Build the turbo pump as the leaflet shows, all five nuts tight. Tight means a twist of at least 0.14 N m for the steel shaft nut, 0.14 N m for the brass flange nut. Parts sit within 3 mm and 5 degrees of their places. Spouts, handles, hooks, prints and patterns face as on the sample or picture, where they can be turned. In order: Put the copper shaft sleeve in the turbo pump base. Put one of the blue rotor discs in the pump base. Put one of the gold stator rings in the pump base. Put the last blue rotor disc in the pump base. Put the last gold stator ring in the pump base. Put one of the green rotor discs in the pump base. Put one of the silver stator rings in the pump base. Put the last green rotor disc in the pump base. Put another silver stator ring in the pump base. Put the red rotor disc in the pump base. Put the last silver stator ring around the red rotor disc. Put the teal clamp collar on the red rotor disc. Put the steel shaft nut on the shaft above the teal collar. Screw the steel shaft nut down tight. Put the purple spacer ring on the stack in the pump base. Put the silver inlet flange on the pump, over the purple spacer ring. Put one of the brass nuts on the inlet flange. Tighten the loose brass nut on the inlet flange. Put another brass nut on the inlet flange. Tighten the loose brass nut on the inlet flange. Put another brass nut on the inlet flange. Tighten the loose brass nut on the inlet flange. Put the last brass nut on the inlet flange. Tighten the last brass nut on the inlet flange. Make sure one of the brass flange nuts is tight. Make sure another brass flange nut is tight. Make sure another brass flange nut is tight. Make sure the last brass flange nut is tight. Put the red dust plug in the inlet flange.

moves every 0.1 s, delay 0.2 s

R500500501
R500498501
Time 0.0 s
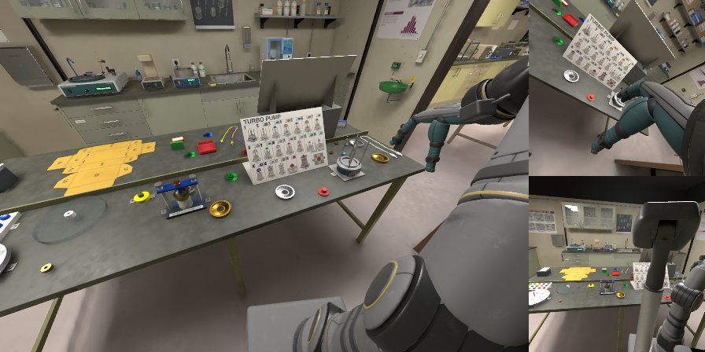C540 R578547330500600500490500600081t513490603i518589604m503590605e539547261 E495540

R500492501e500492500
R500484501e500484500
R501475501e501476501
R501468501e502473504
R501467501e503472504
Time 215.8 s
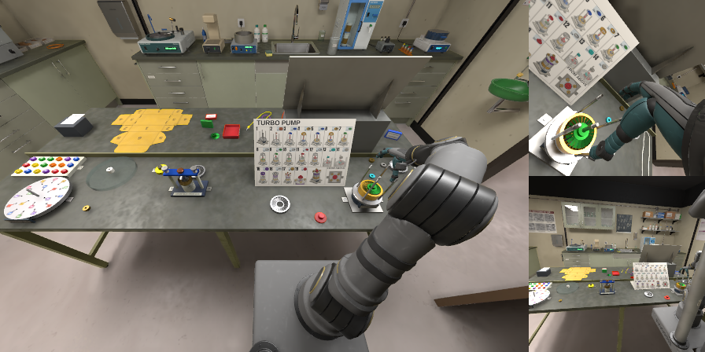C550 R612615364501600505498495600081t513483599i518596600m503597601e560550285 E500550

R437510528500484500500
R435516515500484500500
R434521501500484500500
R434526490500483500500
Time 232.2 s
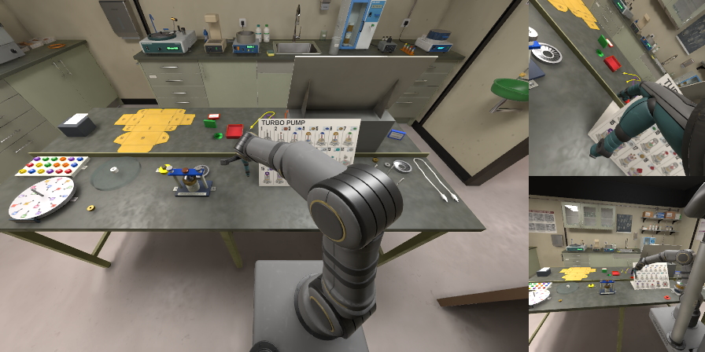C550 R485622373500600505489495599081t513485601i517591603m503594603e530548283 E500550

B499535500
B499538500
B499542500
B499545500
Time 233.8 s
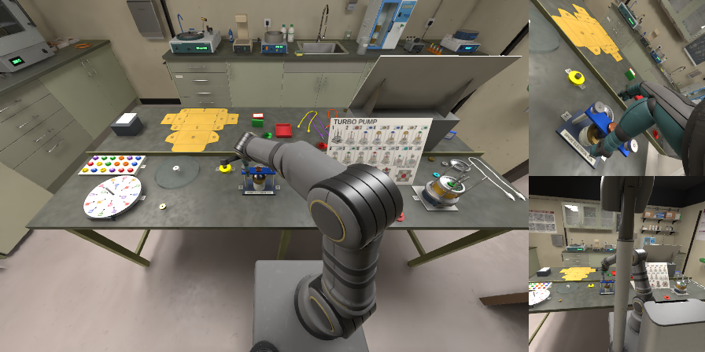C550 R485622373500600505489495599081t513485601i517592603m503594603e530548283 E500550

B498578500
B498579500
B498580500
B498581500
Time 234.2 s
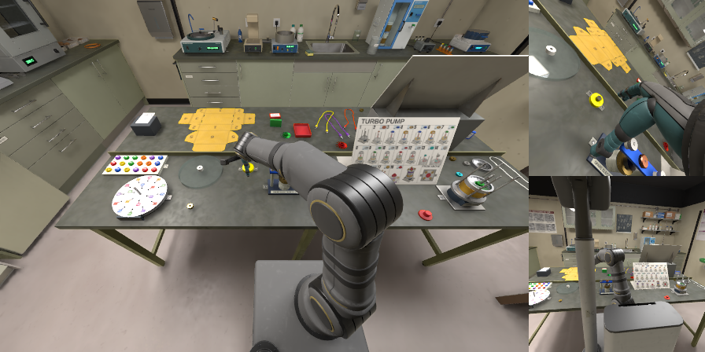C550 R485622373500600505489495599081t513485601i517592603m503594603e530548283 E500550

B498582500
B498582500
B498582500
B498583500
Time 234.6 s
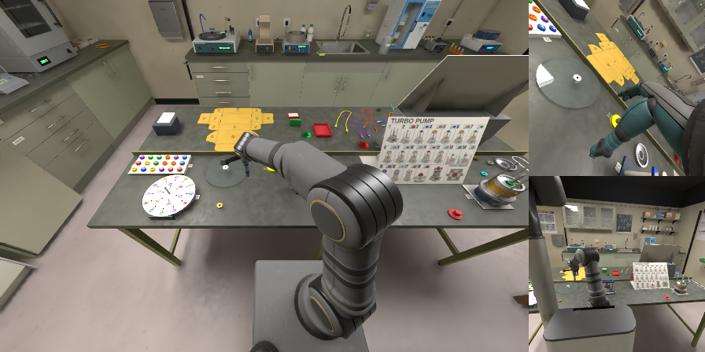C550 R485622373500600505489495599081t513485601i517592603m503594603e530548283 E500550

B498583500
B498583500
B498582500
B498581500
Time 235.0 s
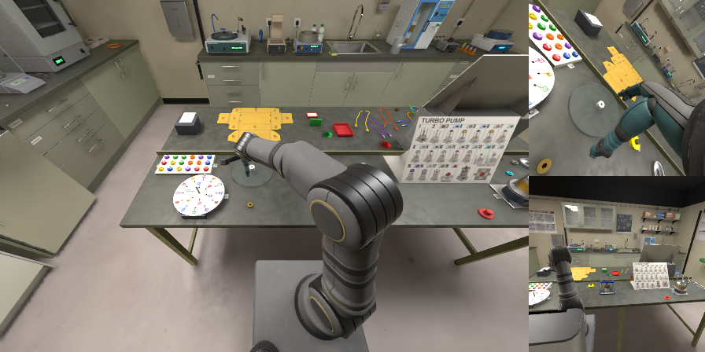C550 R485622373500600505489495599081t513485601i517592603m503594603e530548283 E500550

B498580500
B498579500
B498579500
B498577500
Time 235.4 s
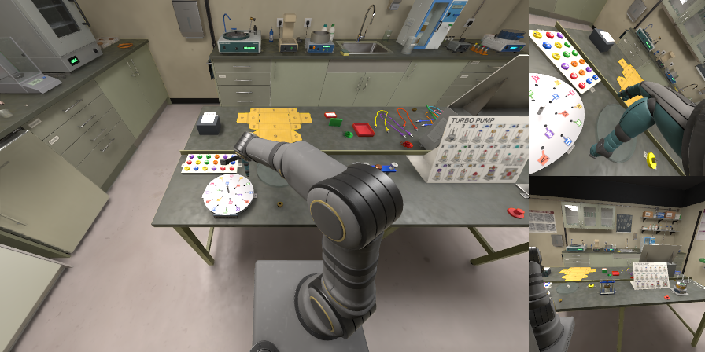C550 R485622373500600505489495599081t513485601i517593603m503594603e530548283 E500550

B498576500
B498574500
B498572499
B498569499
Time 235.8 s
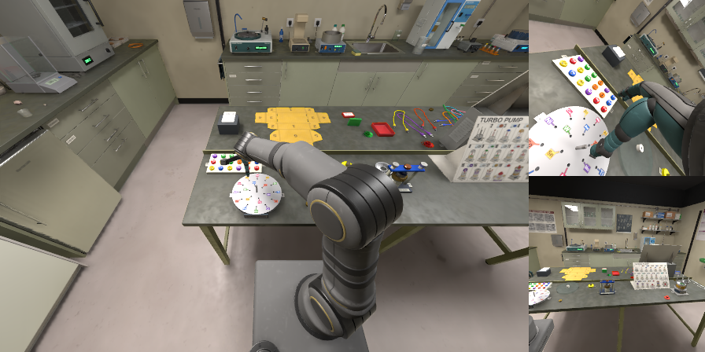C550 R485622373500600505489495599081t513485601i517593603m503594603e531548283 E500550

B498567500
B498565500
B498563500
B498560500
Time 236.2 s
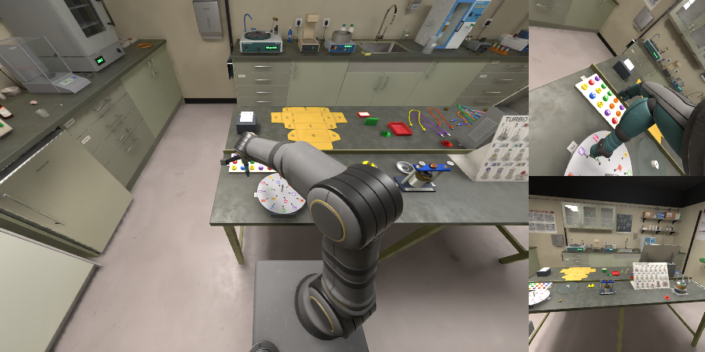C550 R485622373500600505489495599081t513485601i517593603m503594603e530548283 E500550

B499557500
B499553500
B499550500
B498547500
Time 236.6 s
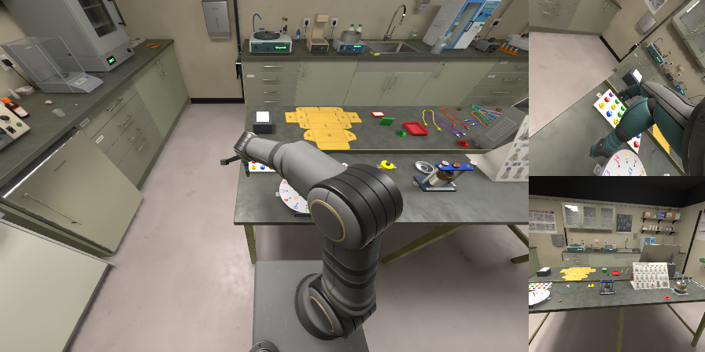C550 R485622373500600505489495599081t513485601i517593603m503594603e531548283 E500550

B499545500
B499541500
B499537500
B499533500
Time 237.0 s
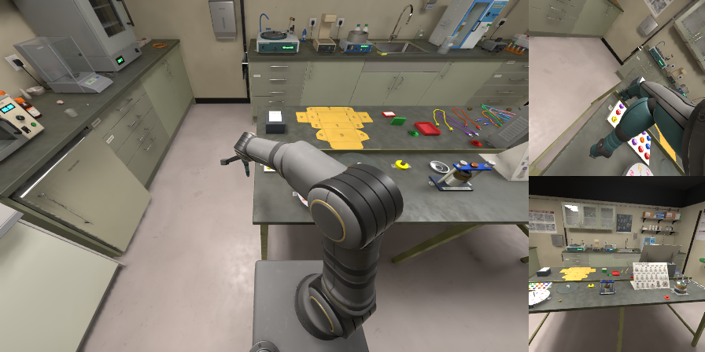C550 R485622373500600505489495599081t513485601i517593603m503594603e531548283 E500550

B499530500
B499526500
B499522500
B500518500
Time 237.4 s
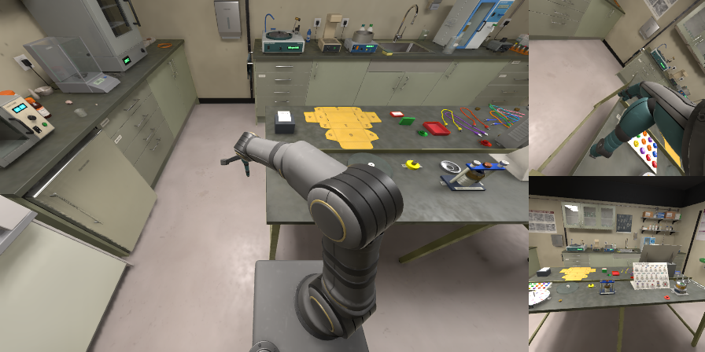C550 R485622373500600505489495599081t513485601i517593603m503594603e531548283 E500550

B500514500
B500510500
B500506500
hold
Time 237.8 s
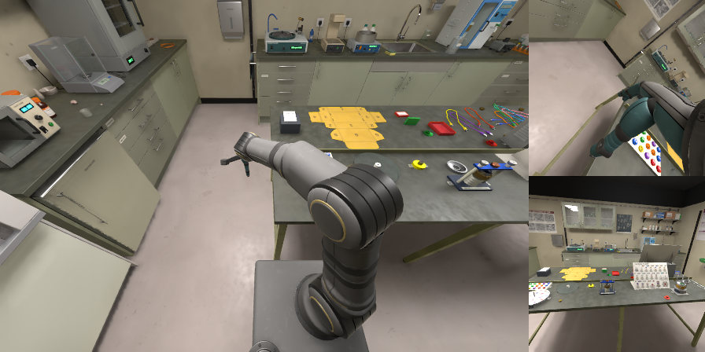C550 R486622373500600505489495599081t513485601i517593603m503594603e531548283 E500550

hold
hold
hold
hold
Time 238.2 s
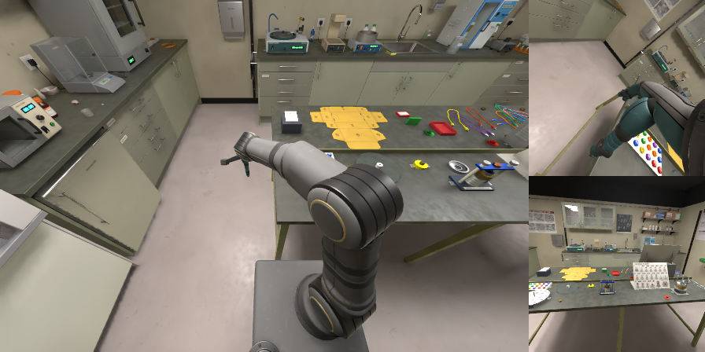C550 R485622373500600505489495599081t513485601i517593603m503594603e530548283 E500550

B500502498
B500506493
B500511485
B500517478
B501523471
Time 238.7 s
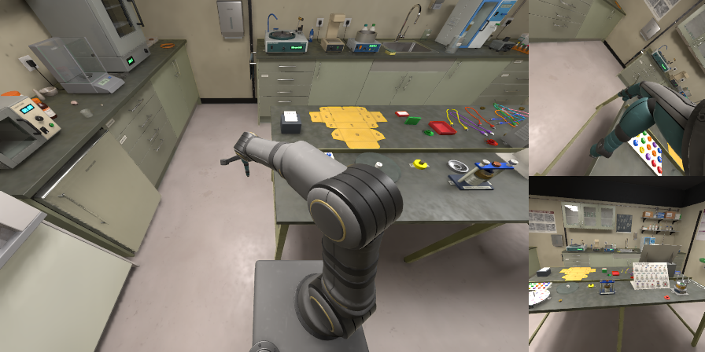C550 R485622373500600505489495599081t513485601i517593603m503594603e530548283 E500550

B501528464
B501533456
B502538450
B502543444
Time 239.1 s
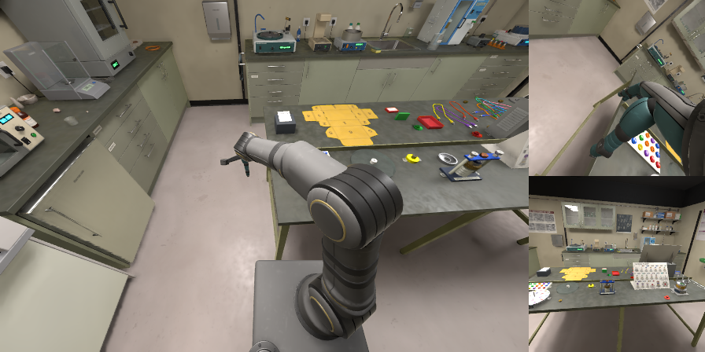C550 R485622373500600505489495599081t513485601i517593603m503594603e530548283 E500550

B503548439
B503552433
B504555428
B504558424
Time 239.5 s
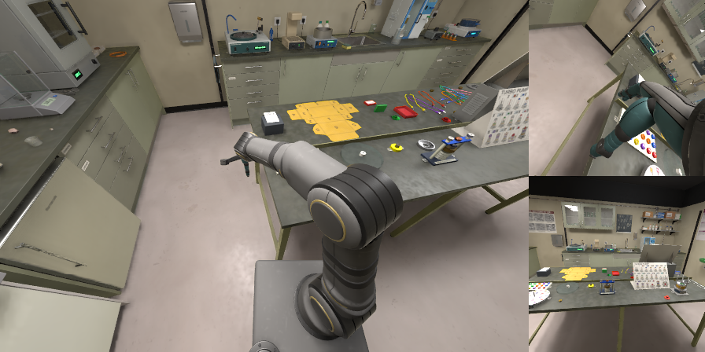C550 R485622373500600505489495599081t513485601i517593603m503594603e530548283 E500550

B504561420
B505564417
B505566414
B506568411
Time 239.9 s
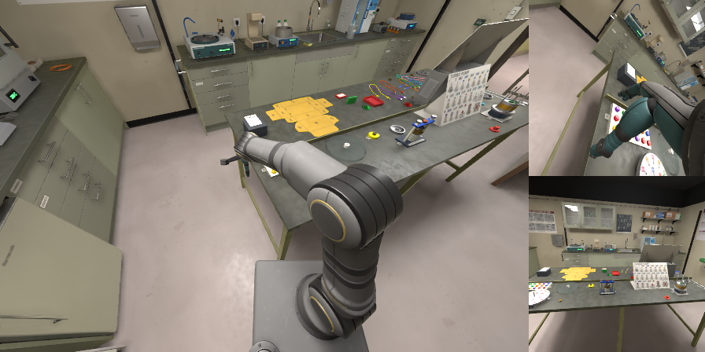C550 R485622373500600505489495599081t513485601i517593603m503594603e530548283 E500550

B506569409
B506570409
B506570409
B506570409
